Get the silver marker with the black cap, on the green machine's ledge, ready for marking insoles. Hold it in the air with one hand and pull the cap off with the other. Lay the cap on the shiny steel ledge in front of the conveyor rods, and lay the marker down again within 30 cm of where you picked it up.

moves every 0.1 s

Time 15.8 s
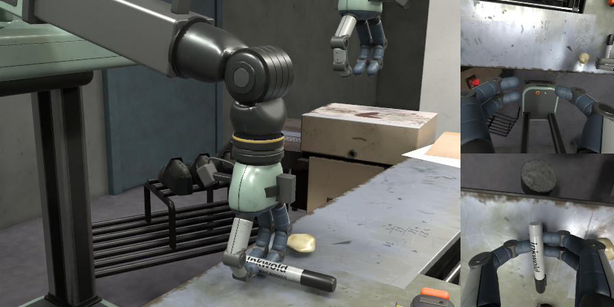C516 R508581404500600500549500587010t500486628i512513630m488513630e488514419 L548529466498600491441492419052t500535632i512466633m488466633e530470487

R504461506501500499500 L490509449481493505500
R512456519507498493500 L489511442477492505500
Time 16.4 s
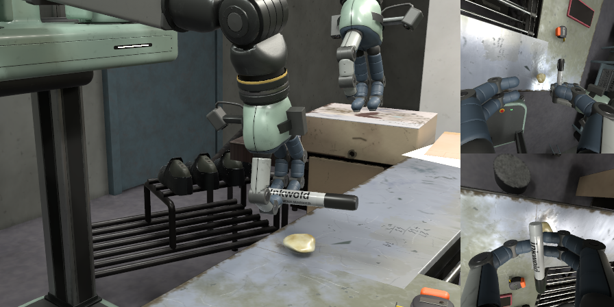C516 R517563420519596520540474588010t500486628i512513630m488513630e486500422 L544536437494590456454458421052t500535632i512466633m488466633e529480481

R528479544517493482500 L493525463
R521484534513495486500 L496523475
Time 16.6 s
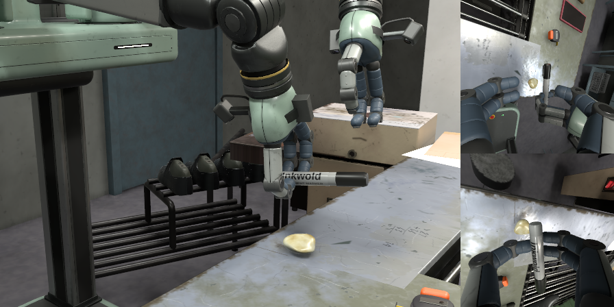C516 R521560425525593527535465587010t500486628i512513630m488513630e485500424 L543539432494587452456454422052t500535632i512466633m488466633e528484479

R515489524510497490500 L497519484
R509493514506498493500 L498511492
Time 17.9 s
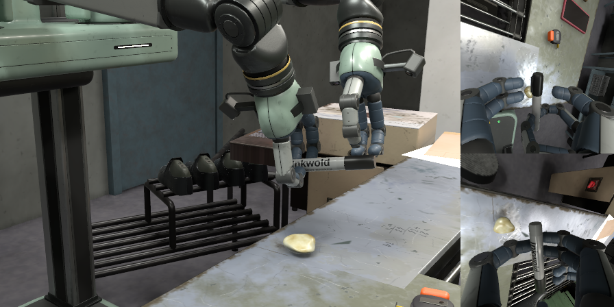C516 R525557432533587536529454584010t500486628i512513630m488513630e485500425 L543549424495586450457453423039t500530629i512474631m488474631e528493473

L500514491t500494500i500505500m500505500
Li500505500m500505500
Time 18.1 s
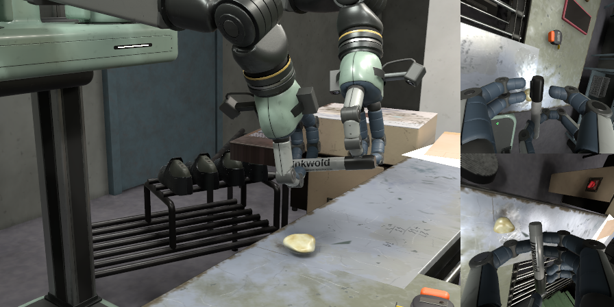C516 R525557432533587536529454584010t500486628i512513630m488513630e485500425 L543552423496586450458453423031t500525630i512477630m488477630e528496471

Lt500498500i500505500m500505500
Lt500498500i500505500m500505500
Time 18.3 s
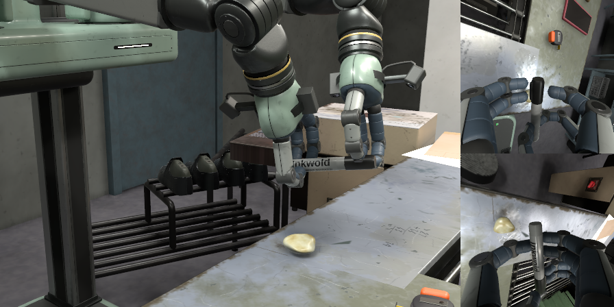C516 R525557432533587536529454584010t500486628i512513630m488513630e485500425 L543552422496586450458453423027t500524630i512480630m488480630e528497471

Lt500497500i500505500m500505500
Lt500496500i500505500m500505500
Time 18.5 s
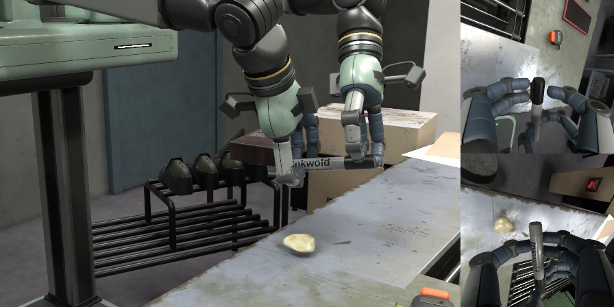C516 R525557432533587536529454584010t500486628i512513630m488513630e485500425 L543552422496586450458453423024t500523630i512482630m488482630e528497471

Lt500496500i500505500m500505500
Lt500496500i500505500m500505500
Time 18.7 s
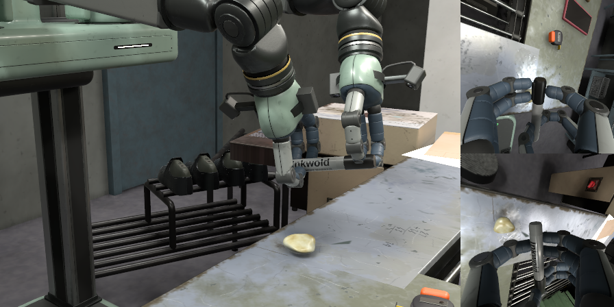C516 R525557432533587536529454584010t500485628i512513630m488513630e485500425 L543552422496586450458453423018t500520630i512485631m488485631e528497471

Lt500500499i500501500m500501500
Lt500492495i500506496m500506496
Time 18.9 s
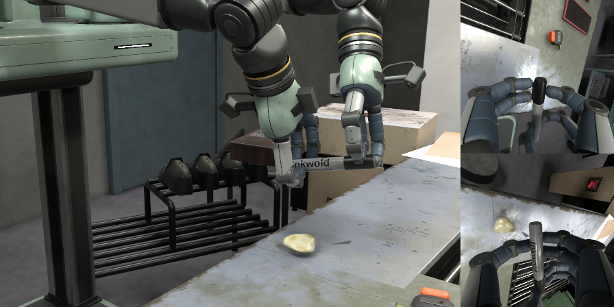C516 R525557432533587536529454584010t500485629i512513630m488513629e485500425 L543552422496586450458453423018t500520630i512486631m488485631e528497471

Lt500484489i500512492m500512492
Lt500479486i500516490m500517489
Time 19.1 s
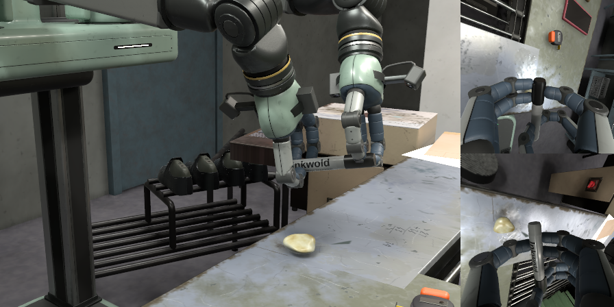C516 R525557432533587536529454584010t500485629i512512629m488513629e485500425 L543552422496586450458453423014t500518628i512487629m488487629e528497471

Rt500519487m500484490 Lt500482488m500516491
Lt500481489i500516493m500516492
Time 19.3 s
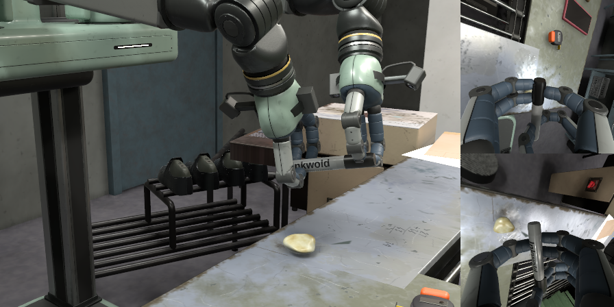C516 R525557432533587536529454584010t500484630i512512629m488512628e485500425 L543553422496586450458453423012t500517628i512488628m488488629e528497471

Lt500481488
R499499501 L501498500i500516492
R498500501t500520486m500485492 L502498500i500516491m500516491
R497500501
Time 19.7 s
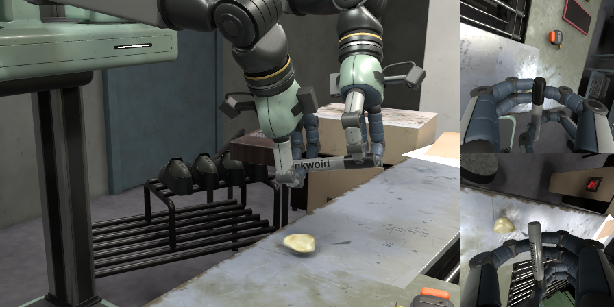C516 R525557432533587536529454584010t500484630i512512629m488512628e485500425 L543552422496586450458453423011t500517629i512489629m488488629e528497471

R496500502 L503498499
L504498499
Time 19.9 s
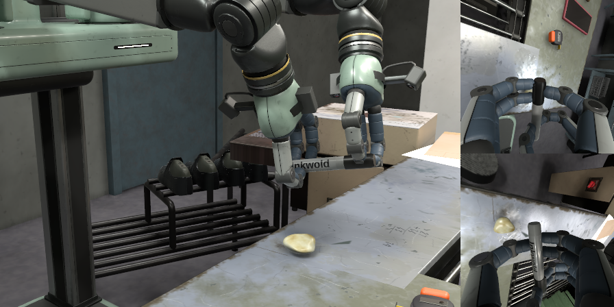C516 R525557432533587536529454584010t500484630i512512629m488512628e484500425 L543553422496586450458453423011t500517629i512489629m488488629e528497471

R495500503500500501500 L506497498
R494501503t500521485i500485492 L507497498
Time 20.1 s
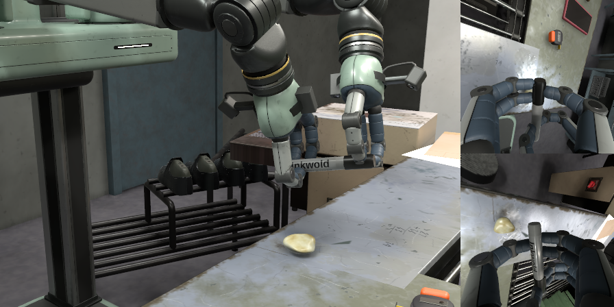C516 R524557432533587536529454584010t500484630i512512629m488512628e484500425 L543553422496586450458453423011t500517629i512488629m488488629e528497471

R493501504 L508496498
R494500503 L505498498
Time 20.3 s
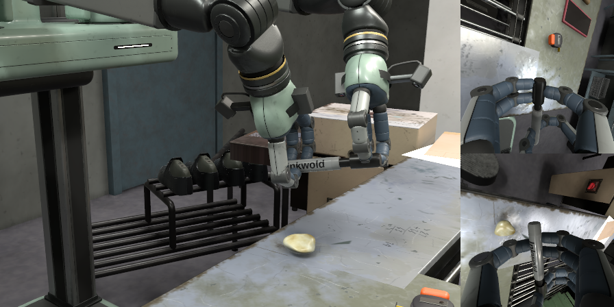C516 R523558433532587536529454584010t500484630i512512629m488512628e484500425 L544552422496586450458453423011t500517629i512488629m488488629e529496470

R495500502 L504498498
R494500503 L505498497
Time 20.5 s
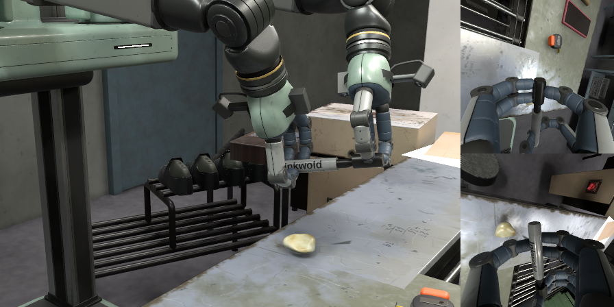C516 R522558433532587536529455584010t500484630i512512629m488512629e483500426 L545552421496586450458453423011t500517629i512488630m488488629e530496470

R493501503 L507497497
R491501504 L508497496
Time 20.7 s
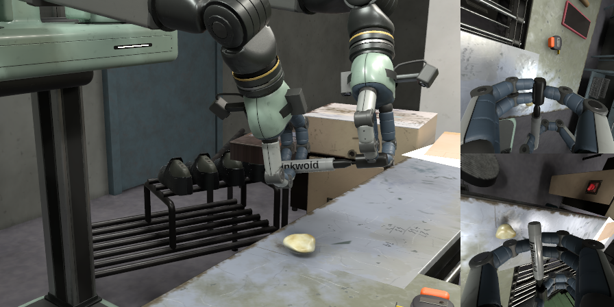C516 R521558434532587536529455584010t500484630i512512629m488512629e482500426 L546552421496586450458453423011t500517629i512488630m488488629e531496469

R490501505 L509497496
R490501505 L509497496
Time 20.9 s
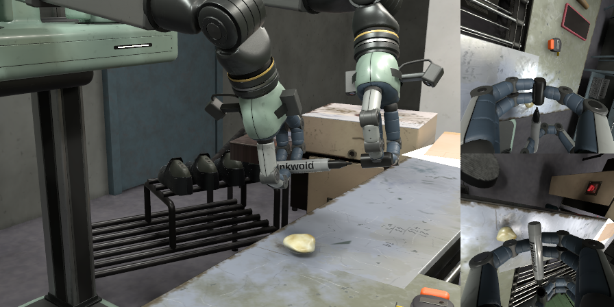C516 R520558434532587536529455584010t500484630i512512629m488512629e480501427 L548551420496586450458453423011t500517629i512488630m488488629e532496469

R492501504t500521484m500485493 L508497497
hold
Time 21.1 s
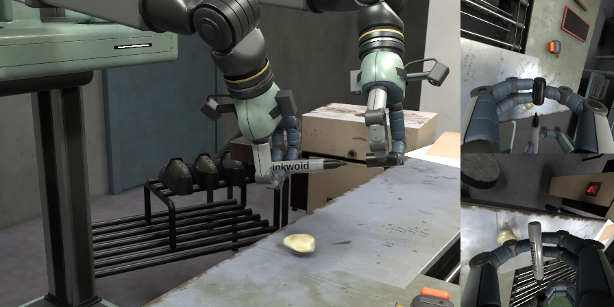C516 R518559435532587536529455584010t500485630i512512629m488512629e479501428 L549551420496586450458453423011t500517629i512488629m488488629e534496468

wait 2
L500499500
hold
